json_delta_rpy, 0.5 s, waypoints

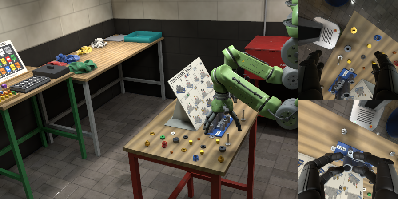R 376 -170 128, 0 0 -100, -29 96 0, 20, tips 19 -18 131, 18 18 131, -18 17 131, -18 -18 131. L 369 118 128, 0 0 -100, 93 36 0, 126, tips 18 74 147, 18 -74 147, -18 -74 147, -18 74 147. Base. Camera 144 1424 882, 36 -84 -41, -93 -36 -9

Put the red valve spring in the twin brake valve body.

{"right": {"position": {"x": -0.2, "y": -0.4, "z": 0.0}, "rotation": {"roll": 0.1, "pitch": -0.1, "yaw": 0.0}, "thumb": {"thumb_x": 0.0, "thumb_y": 0.1, "thumb_z": 0.0}, "index": {"index_x": 0.0, "index_y": -0.2, "index_z": 0.0}, "middle": {"middle_x": 0.0, "middle_y": -0.3, "middle_z": -0.1}, "ring": {"ring_x": 0.0, "ring_y": -0.1, "ring_z": -0.1}}, "left": {"position": {"x": -0.3, "y": -0.4, "z": 0.2}, "rotation": {"roll": 0.0, "pitch": -0.1, "yaw": 0.0}}, "base": {"forward": 40.6, "left": 19.4, "turn_left": -8.4}}
